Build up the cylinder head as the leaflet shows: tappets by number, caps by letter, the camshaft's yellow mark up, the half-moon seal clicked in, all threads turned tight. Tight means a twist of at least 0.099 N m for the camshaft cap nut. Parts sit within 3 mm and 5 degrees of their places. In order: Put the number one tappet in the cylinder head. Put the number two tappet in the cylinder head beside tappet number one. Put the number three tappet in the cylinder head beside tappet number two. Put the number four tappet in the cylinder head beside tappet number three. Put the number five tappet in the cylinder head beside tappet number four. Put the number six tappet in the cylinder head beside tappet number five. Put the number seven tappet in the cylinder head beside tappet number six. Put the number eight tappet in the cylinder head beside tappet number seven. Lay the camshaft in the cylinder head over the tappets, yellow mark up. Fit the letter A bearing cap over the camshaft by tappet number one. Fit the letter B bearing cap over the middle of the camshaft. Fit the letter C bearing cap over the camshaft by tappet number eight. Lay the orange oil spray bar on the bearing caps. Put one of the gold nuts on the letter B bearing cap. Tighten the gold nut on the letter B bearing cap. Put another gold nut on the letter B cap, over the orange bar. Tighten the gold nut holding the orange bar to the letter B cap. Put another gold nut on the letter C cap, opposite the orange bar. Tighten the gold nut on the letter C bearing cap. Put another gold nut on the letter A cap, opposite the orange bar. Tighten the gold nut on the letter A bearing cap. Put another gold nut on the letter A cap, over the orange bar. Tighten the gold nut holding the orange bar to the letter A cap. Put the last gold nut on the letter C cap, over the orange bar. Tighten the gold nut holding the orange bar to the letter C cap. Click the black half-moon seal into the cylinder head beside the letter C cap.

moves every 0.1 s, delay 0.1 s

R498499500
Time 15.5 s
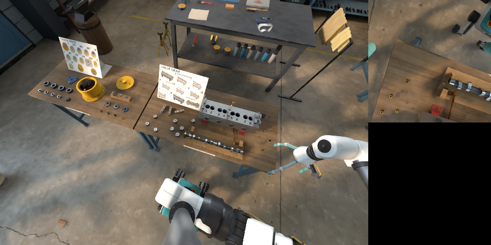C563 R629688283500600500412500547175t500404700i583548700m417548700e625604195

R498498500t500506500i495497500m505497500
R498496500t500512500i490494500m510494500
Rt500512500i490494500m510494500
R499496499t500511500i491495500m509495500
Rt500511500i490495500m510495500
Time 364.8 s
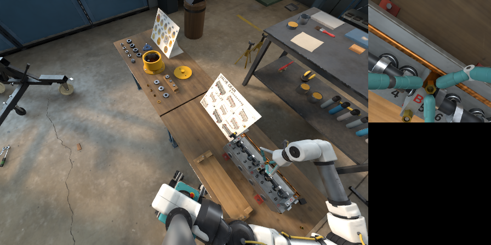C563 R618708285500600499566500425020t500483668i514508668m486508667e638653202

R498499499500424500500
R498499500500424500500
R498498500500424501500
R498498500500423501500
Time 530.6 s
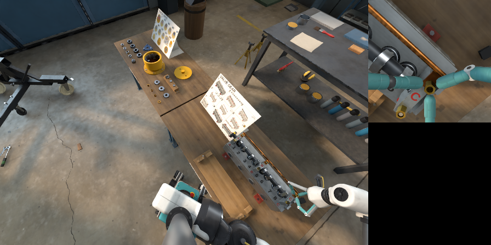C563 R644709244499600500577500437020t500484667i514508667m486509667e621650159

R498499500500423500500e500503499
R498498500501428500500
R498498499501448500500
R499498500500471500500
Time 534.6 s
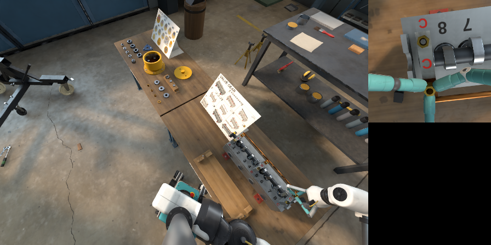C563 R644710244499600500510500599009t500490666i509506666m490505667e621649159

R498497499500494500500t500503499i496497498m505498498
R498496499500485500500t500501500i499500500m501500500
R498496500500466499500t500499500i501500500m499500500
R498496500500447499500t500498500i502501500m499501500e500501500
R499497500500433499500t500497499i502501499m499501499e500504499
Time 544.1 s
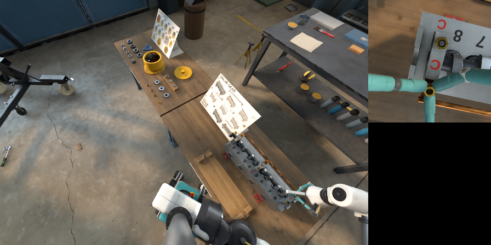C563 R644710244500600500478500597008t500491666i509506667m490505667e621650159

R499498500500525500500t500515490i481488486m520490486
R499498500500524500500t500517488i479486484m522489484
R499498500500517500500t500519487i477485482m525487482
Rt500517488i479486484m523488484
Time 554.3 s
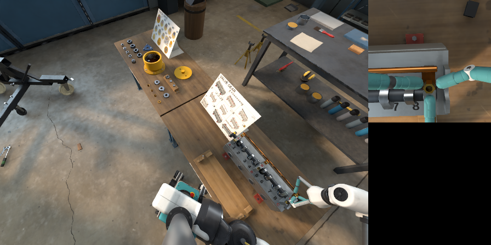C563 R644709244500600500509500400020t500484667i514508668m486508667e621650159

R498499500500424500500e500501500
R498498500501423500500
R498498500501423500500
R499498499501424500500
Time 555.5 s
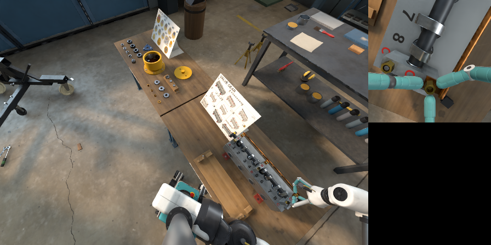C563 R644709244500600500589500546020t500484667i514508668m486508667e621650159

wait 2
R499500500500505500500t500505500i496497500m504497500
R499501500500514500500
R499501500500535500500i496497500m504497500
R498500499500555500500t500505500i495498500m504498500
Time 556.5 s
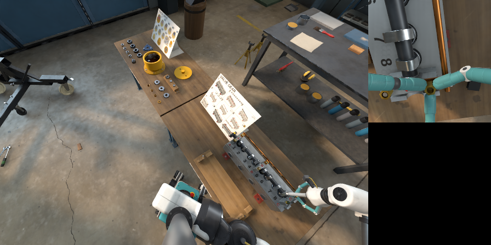C563 R644710244499600500599501487010t500489668i511506668m490507668e621650159

R499499499499579500500i490495495e500501500
R498498499499579500500
R498498499499579500500
R498498499500579499500i491495495
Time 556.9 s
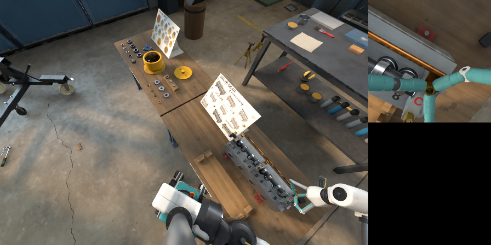C563 R644710244499600500543500410009t500490666i509505667m490505666e621650159

R498498499500579499500e499501499
R498498499500579499500
R498498499500579500500
R498498500500579500500
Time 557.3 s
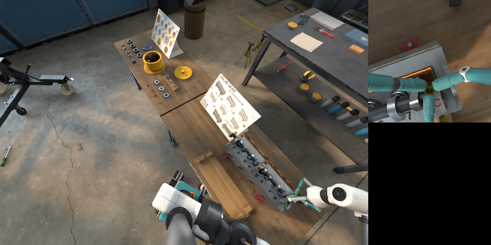C563 R644710244500600500457500410009t500490666i509505667m490505666e621650159

R498498500500579500500
R498498500500579500500e499501498
R498498500500579500500
R498498500499579500500
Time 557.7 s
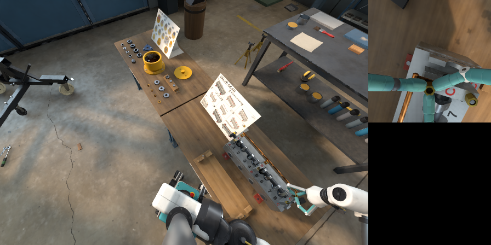C563 R644710244500600500403500476009t500490666i509505667m490505666e621649159

R498498500499579500500
R498498500499579500500
R498498500500579500500e499502498
R498498499500579500500
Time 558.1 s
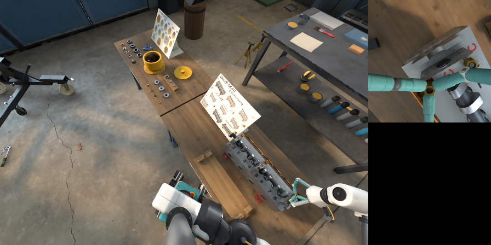C563 R644710244499600500420500560009t500490666i509505667m490505666e621649159

R498498499500579500500
R498498499499575500500
R498498500499555500500
Rt500506497i492494495m509496496
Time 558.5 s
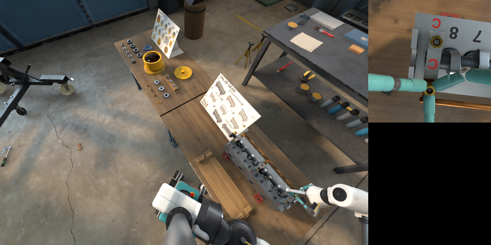C563 R644710244499600500495500600009t500490666i509506667m490505667e621649159

hold
hold
hold
hold
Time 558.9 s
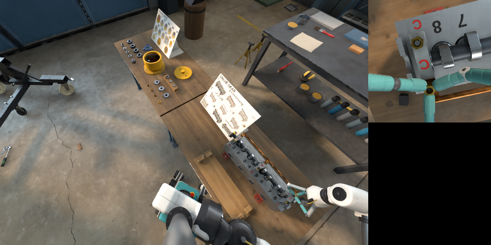C563 R644710244499600500521500598009t500490666i509505667m490505667e621649159

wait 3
R498497500
hold
hold
R498496500500495500500t500505498i494495496m507498496
R498495500500487500500t500502499i498498499m503499499
R498495500500468500500t500499500i501500500m499500500
R498495499500450499500t500499499i501501500m499501500e500503500
R498496499501437499500t500498499i502501499m498501499
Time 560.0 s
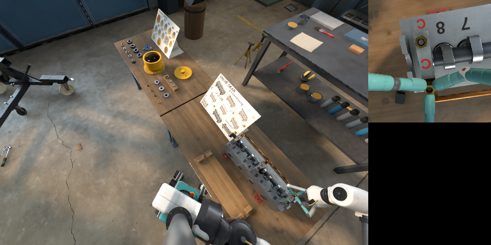C563 R644710244499600500513500599009t500489667i509505668m490505667e621649159

R499498499501431500500t500498499i502501499m498501499
R499499499500430500500t500496500i503502500m497502500
R499499500500429500500t500498500
R498499500500429500500t500498501i502501501e500503499
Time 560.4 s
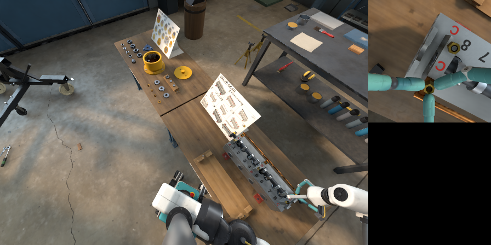C563 R644709244499600500440499580016t500486666i512507667m487507667e621649159

R498498500501429500500m500501500
R498498500501429500500
R499499500501432499500
R499499500500451499500
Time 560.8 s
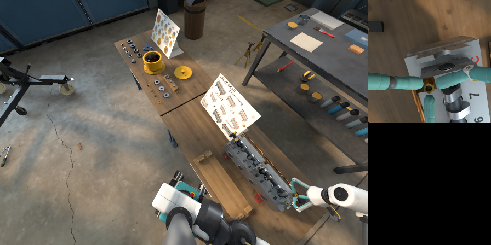C563 R644709244499600500403499523020t500484667i514508668m485508667e621650159

R499499499500472499500
hold
hold
R498498500500500500500
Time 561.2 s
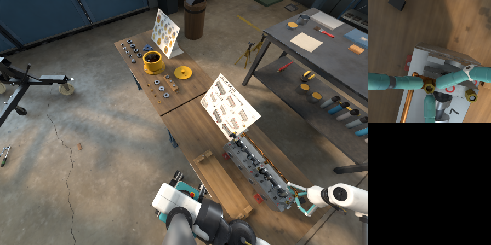C563 R644709244500600500404500471020t500484667i514508668m486508667e621649159

hold
R498499500500503500500t500504500i495497499m504498500
R498501500500508500500
R499502499500517500500t500504500i495498500m504498500
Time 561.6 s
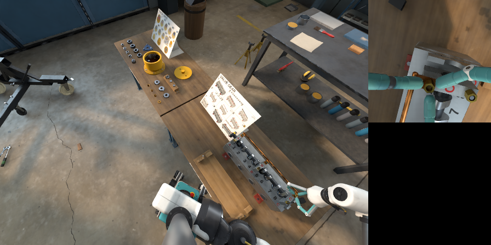C563 R644709244500600500405500470018t500485667i513507668m486508667e621649159

R499501500500526500500t500504500i500500501m504497500
R499500500500527500500t500499500m504497500
R498500500500519500500t500501499i498499498m501499499
Rt500504497i493496496m504497497
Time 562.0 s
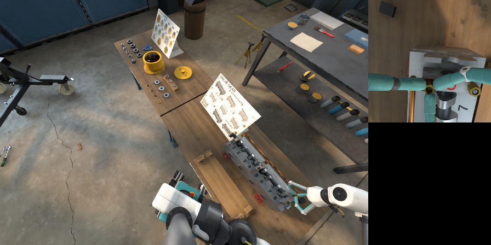C563 R644709244500600500400500493011t500488668i511506668m491506668e621649159

Rt500507496i490495494m506496495
Rt500505498i493496497m505497497
Rt500505498m506497497
Ri494496497
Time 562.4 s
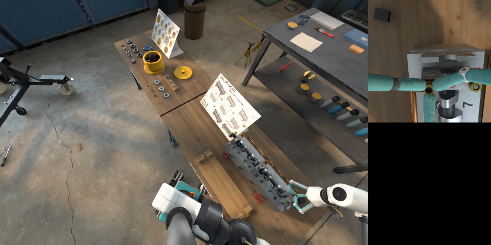C563 R644710244499600500400499501009t500488666i509505667m490505667e621649159

hold
hold
R499499500t500505497i493495496m507497496
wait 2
R499499500500503500500t500510494i487492492m513494492
R499499500500506500500t500516490i480488486m520490487
R499499500500513500500t500518488i478486484m522489484e500503500
R499499500500519500500m523489484
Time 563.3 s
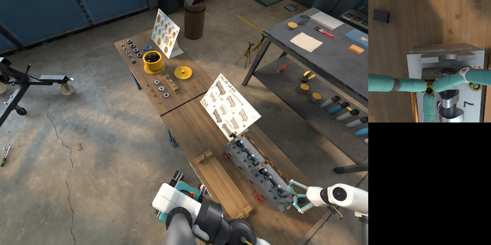C563 R644710244499600500400499504008t500490665i508506666m490505666e621649159

R498499500500523499500i478485483
R498499500500524499500t500517489i478484483m524489484
R498499500500525499500t500518488i477484482m525488483
R499499500499525500500m525489483
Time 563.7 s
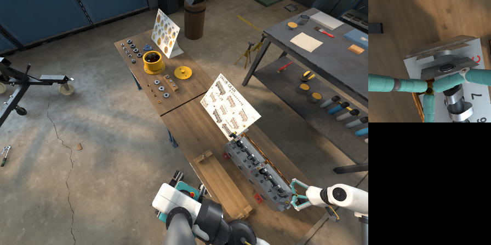C563 R644710244499600500403499525008t500490665i508506666m490505666e621650159

R499499500499525500500
R499499500499524500500
R499498500500524499500
R499498500500525499500
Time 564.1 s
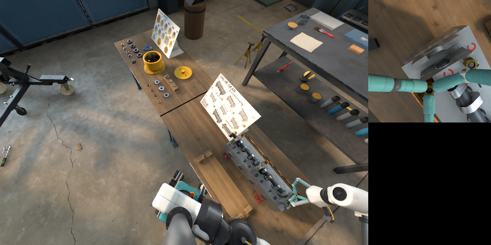C563 R644710244499600500416499554008t500490665i508506666m490505666e621649159

R498499500500525499500
R498499500500525500500e500504500
R498499500500525500500
R499498500499525500500
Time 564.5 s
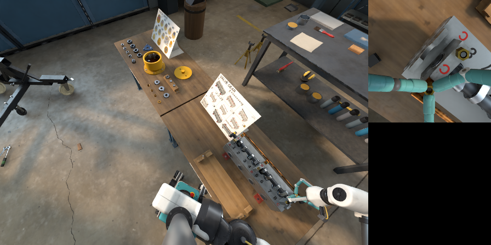C563 R644710244499600501434499575008t500490665i508506666m490505666e621649159

R499498500499524500500t500517489i477483482m526490483
R499498500499524500500
R498498499499524500500
R498498499500525499500
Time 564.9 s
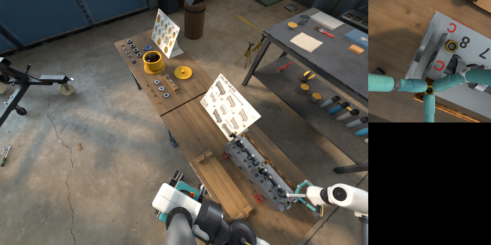C563 R644710244499600500457499590008t500490665i508506666m491505666e621650159

R498499499499525499500
R498499499500525500500
R498499499499525500500
R498498499500525500500
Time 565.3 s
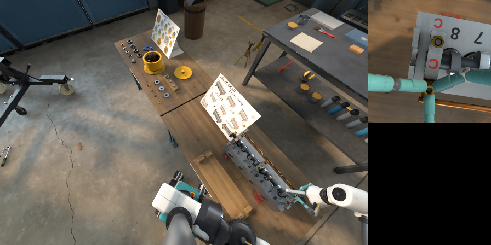C563 R644710244499600500484500599008t500490665i508506666m490505666e621649159

R498498499499525500500i477483481m526491482
R498498499500523500500
R498498499500517500500
hold
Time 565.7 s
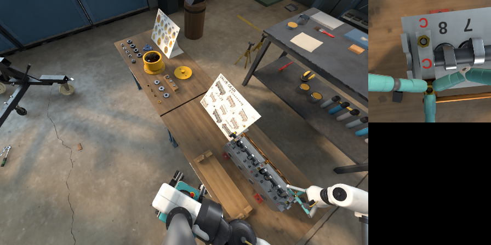C563 R644710244499600500511500599008t500490665i509506666m491506666e621649159

hold
hold
hold
R498497499499494500500t500513492i481487486m520492487
R498496499499486500500t500504498i493495497m508497497
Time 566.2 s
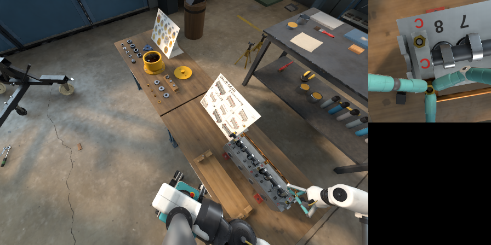C563 R644710244499600501517499599009t500490665i510505667m491506666e620649159

R498496500499469499500t500499500i500500501m500500501
R498496500500452499500t500499500i501500500m499501500e500503499
R498497500500440499500t500498499i502500499m498501499e500505499
R498498500500434500500t500498499i502501499m498501499
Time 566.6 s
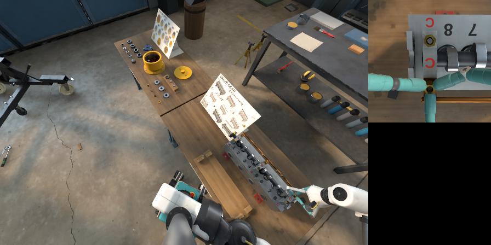C563 R644709244500600500489500599011t500488666i510506668m490506667e621649159

R498498500500433500500t500497500i503501500m498502500
R498499499500436500500
R498498499500453500500t500499501i502501500m498501500
Rt500499501i501501500m498500500
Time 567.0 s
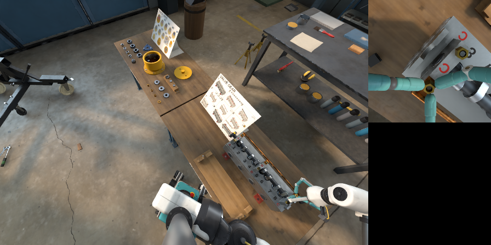C563 R644709244500600500425500567017t500485665i513507667m488508667e621649159

R499498500500490500500t500499501
R499499500t500499501
Rt500499501
Rm500500501
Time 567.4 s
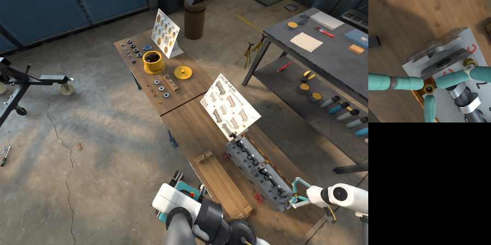C563 R644709244499600500412500548019t500484666i514508667m486508667e621649159

R498499500500501500500t500504501i496498501m504498501
R498501500500503500500i496498500
R498501500500507500500t500505500i496498500m504497500
R499501500500514500500t500505500i495498500m504497500
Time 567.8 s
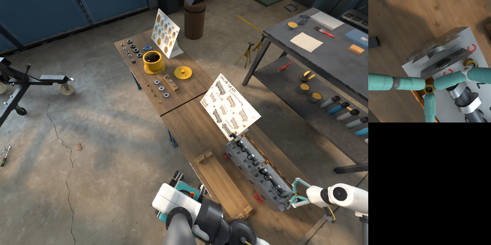C563 R644709244499600500413500549012t500487668i511506668m489507668e621649159

R499499500500520500500t500500499i496498500m501499500
R499499500500523500500t500504497i496498497m504497497
R498499500500525499500t500512491i487492490m513491490
R499499499500525499500t500517490i482490487m518489487
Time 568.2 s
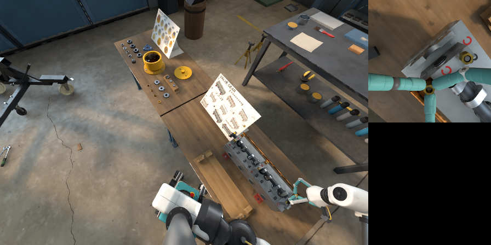C563 R644710244499600500425500566010t500488667i510505668m491506668e621649159

R498499499500525499500t500515491m517488488
R498498499500525500500t500517490i478490486m519486486e499502498
R498498499500522500500t500518488i476489483m521484484
R498498499500517500500t500520486i473488481m523483481
